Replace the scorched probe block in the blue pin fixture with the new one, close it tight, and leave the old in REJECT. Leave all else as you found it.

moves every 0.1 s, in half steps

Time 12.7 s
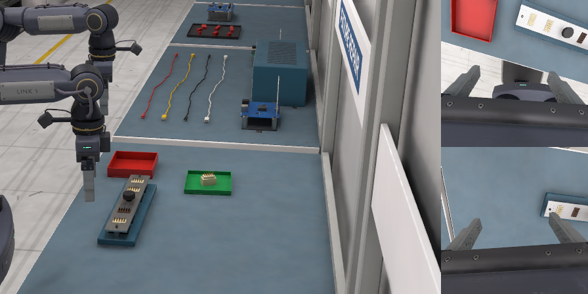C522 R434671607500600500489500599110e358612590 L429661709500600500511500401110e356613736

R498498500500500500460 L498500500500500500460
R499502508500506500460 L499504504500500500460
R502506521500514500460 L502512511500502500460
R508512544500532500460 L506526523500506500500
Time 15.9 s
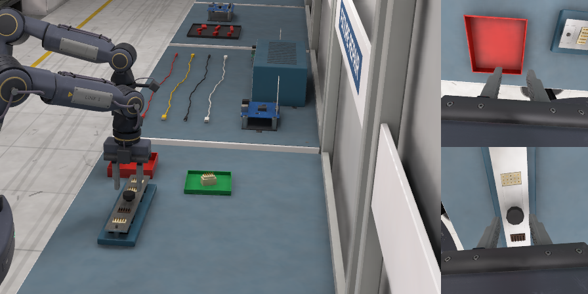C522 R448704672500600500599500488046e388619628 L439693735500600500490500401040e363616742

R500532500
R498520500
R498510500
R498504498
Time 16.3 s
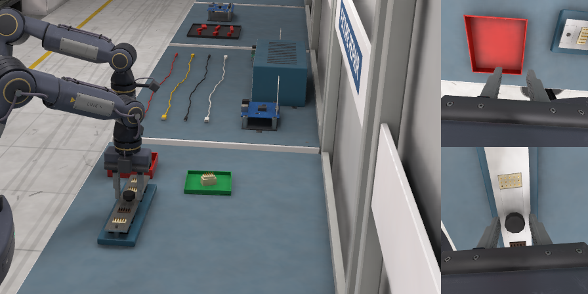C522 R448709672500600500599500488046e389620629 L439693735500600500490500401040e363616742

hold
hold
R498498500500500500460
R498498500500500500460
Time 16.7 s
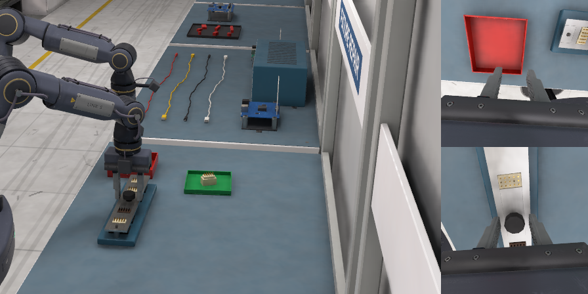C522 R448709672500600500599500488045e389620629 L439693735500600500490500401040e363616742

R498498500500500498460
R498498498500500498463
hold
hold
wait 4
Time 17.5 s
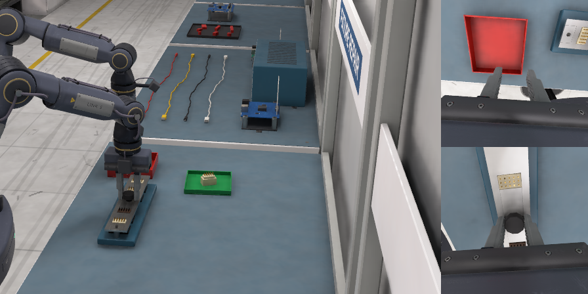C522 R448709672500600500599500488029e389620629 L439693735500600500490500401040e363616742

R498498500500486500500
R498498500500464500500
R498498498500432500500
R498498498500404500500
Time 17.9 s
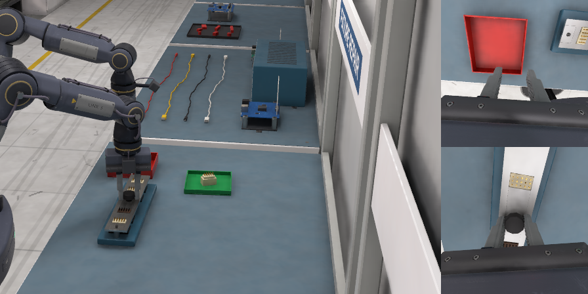C522 R448709672500600500597500524029e390620627 L439693735500600500490500401040e363616742

R498498498500392500500
R498498498500390500500
R498498498500388500500
R498498498500392500500
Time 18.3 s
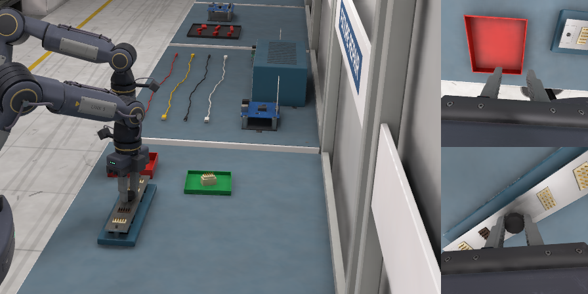C522 R448709672500600500550500587029e394622622 L439693735500600500490500401040e363616742

R498498498500390500500
R498498498500390500500
R498498498500388500500
R498498498500390500500
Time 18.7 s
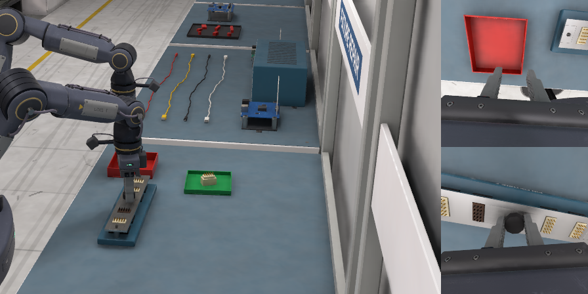C522 R448709672500600500471500596029e397624618 L439693735500600500490500401040e363616742

R498498498500388500500
R498498498500388500500e520516477
R498498498500390500500
R498498498500388500500
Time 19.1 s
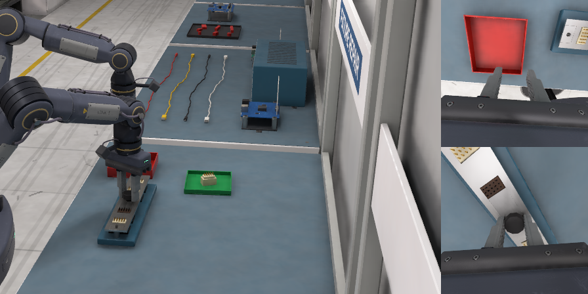C522 R448709672500600500411500545029e401626613 L439693735500600500490500401040e363616742

R498498498500388500500
R498498498500388500500
R498498498500390500500
R498498498500388500500
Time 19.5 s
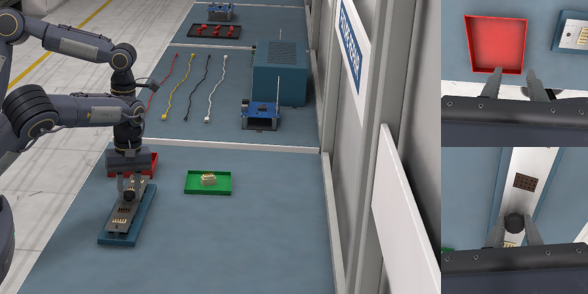C522 R448709672500600500406500466029e404630610 L439693735500600500490500401040e363616742

R498498498500390500500e522522482
R498500498500390500500
R498500498500390500500
R498500498500388500500
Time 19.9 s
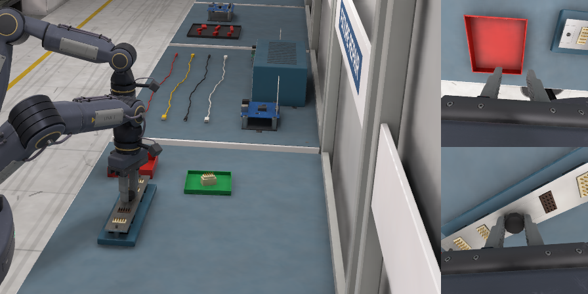C522 R448709672500600500461500408029e408634606 L439693735500600500490500401040e363616742

R498498498500388500500
R498498498500398498512
R498498498500440498500
R498500498500494500500
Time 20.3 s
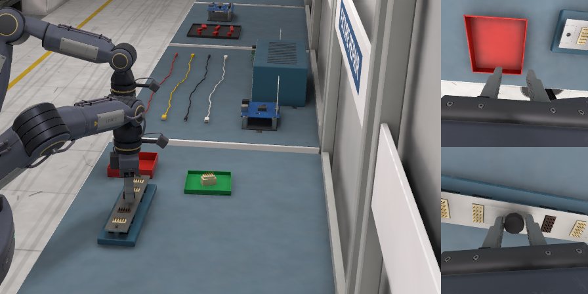C522 R448709671500600500515500401041e410637604 L439693735500600500490500401040e363616742

R498500500500552500500
R498498502500590500500e490488510
R498498502500606500500 L496498499
R498498500500612500500
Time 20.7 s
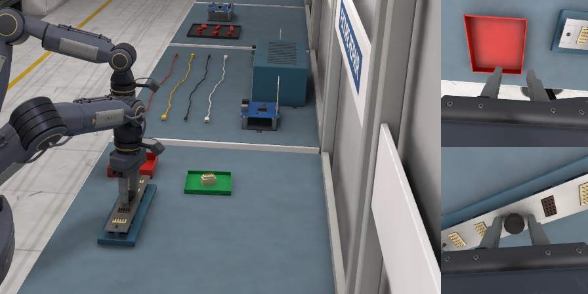C522 R448709672500600500452500412041e408635606 L439693735500600500490500401040e362616742

R498498500500610498500
R498498500500608498500
R498498500500610500500
R498498500502612500500
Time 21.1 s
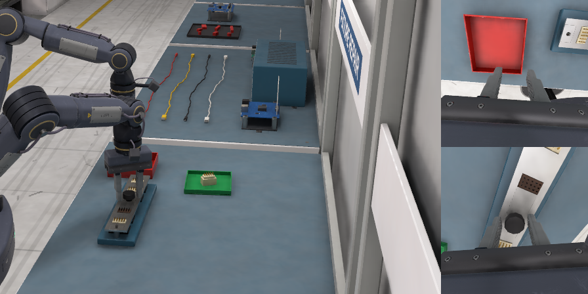C522 R448709672500600500403500474041e404630609 L439693735500600500490500401040e362616742

R498500500500612500500
R498498498500608500500
R498498500500610500500e489490514
R498498498500612500500
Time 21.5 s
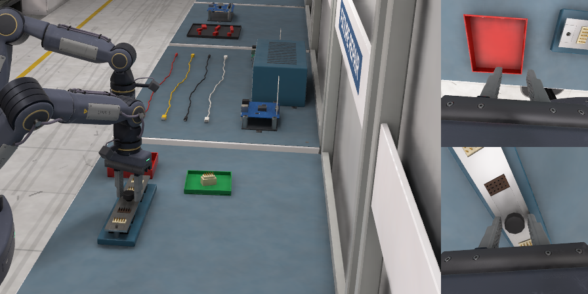C522 R448709672500600500415500552041e401627613 L439693735500600500490500401040e362616742

R498500500500608500500
R498498500500610500500
R498498500500608500500
R498498498500612500500
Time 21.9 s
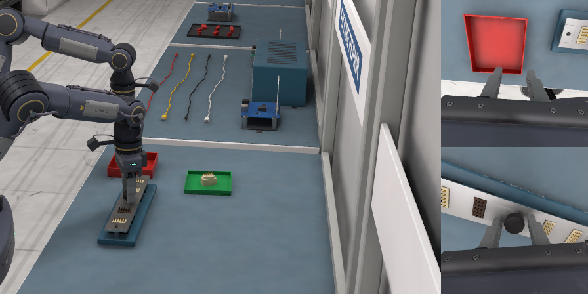C522 R448709672500600500478500598041e398624617 L439693735500600500490500401040e362616742

R498498498500610498500
R498498500500612498500
R498498500500612500500
R498500500502610500500
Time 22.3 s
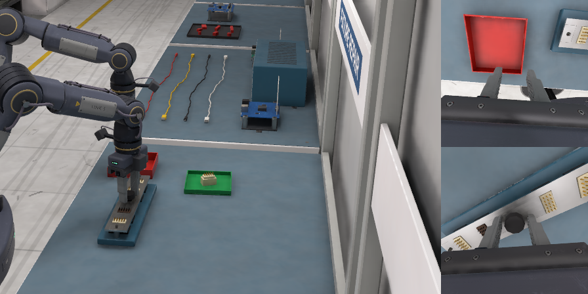C522 R448709672500600500557500582041e394622622 L439693735500600500490500401040e362616742

R498500500502608500500
R496498499500608500500
R498498500500610500500e488496520
R498498500500608500500
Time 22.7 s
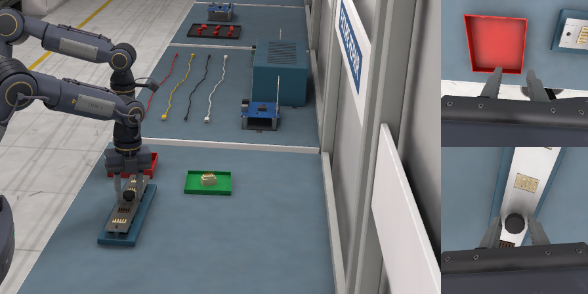C522 R448709672500600500599500516041e391620627 L439693735500600500490500401040e362616742

R498500498500612500500
R498498498500604500460
R498498498500574500500
R498498498500536498500
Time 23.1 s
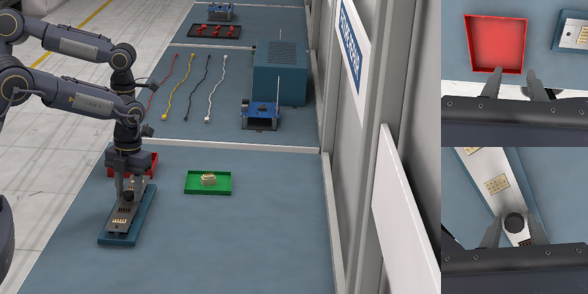C522 R448709672500600500589500455041e388619631 L439693735500600500490500401040e362616742

R498500500500514498500
R498498500500504500500
hold
hold
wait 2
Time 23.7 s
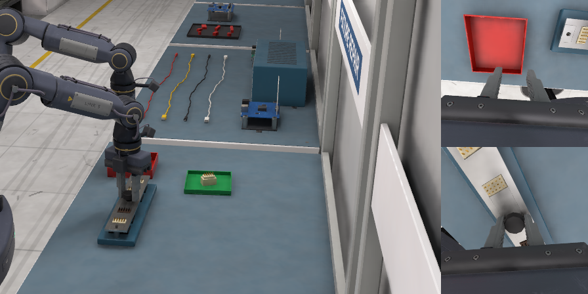C522 R448709672500600500588500452031e387619632 L439693735500600500490500401040e362616742

R498498500500454500500
R498498500500408500500
R498498500500386500500
R498498500500386500500
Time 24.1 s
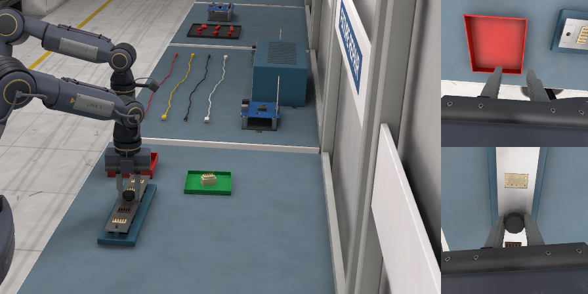C522 R448709672500600500599500514031e389620628 L439693735500600500490500401040e362616742

R498498500500386500500
R498498500500388500500
R498498500498386500500
R498498500498386500500e521512473
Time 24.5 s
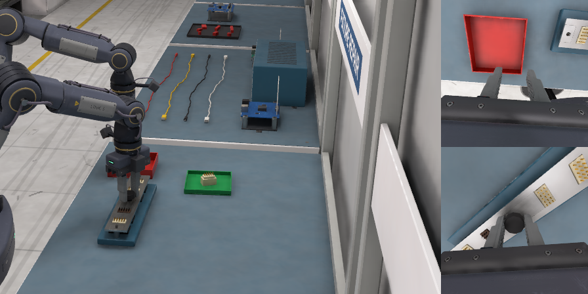C522 R448709672500600500556500583031e393621623 L439693735500600500490500401040e362616742

R498498500500388500500
R498498500500388500500
R498498500500388500500
R498498500500386500500
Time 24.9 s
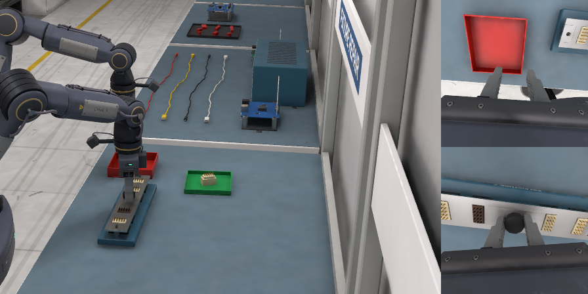C522 R448709672500600500477500597031e397624618 L439693735500600500490500401040e362616742

R498498498500386500500
R498498498500388500500
R498498498500386500500
R498498498500386500500
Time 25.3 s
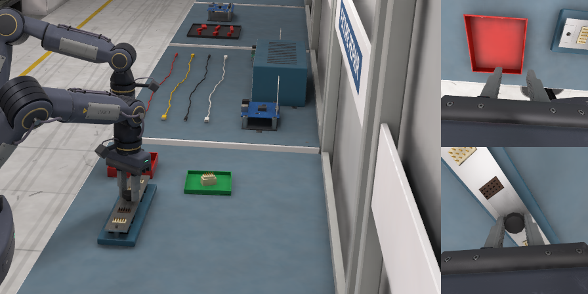C522 R448709672500600500412500548031e400626614 L439693735500600500490500401040e362616742

R498498498500388498500
R498498498500388498500
R498498498500386498500
R498498498500388498500e522520480
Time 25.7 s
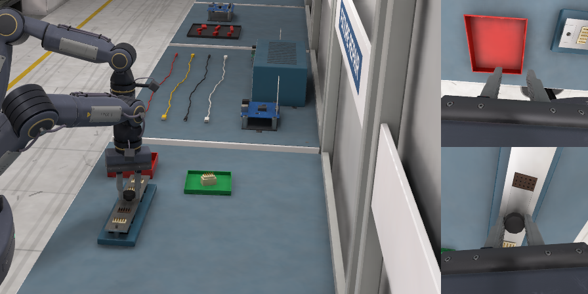C522 R448709672500600500405500468031e404629610 L439693735500600500490500401040e362616742

R498498498500390498500
R498498498500386498500
R498498498500388500500
R498498498500386500500
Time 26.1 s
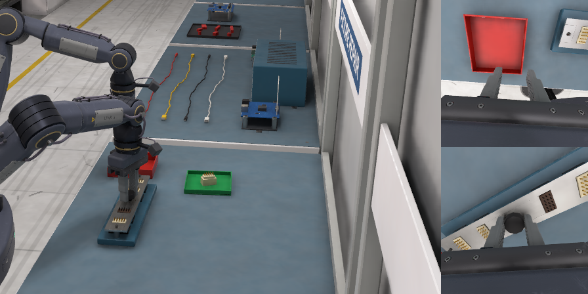C522 R448709672500600500459500409031e408634606 L439693735500600500490500401040e362616742

R498498498500388500500
R498498498500394500511
R498498498500442500500
R498498498500496500500
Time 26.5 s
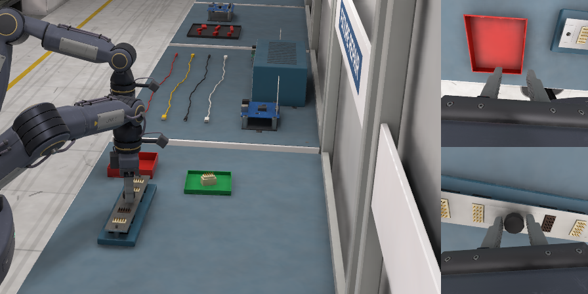C522 R448709671500600500515500401042e410637604 L439693735500600500490500401040e362616742

R498500500502552500500e497496504
R498500502502590500500
R498500500500606500500
R498498500500608500500
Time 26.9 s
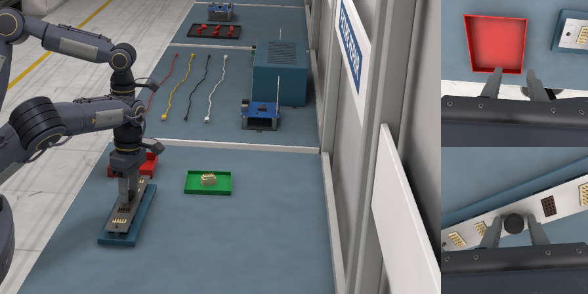C522 R448709671500600500452500412042e408634606 L439693735500600500490500401040e362616742

R498498500500610500500
R498498500500610500500
R498498500500608500500
R498498500500610500500e487488516
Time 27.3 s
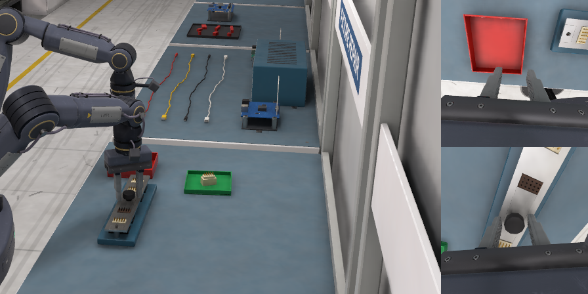C522 R448709672500600500404500474042e404630609 L439693735500600500490500401040e362616742

R498498500500612500500
R498498498500610500500
R498498500500608500500
R498500500500610500500
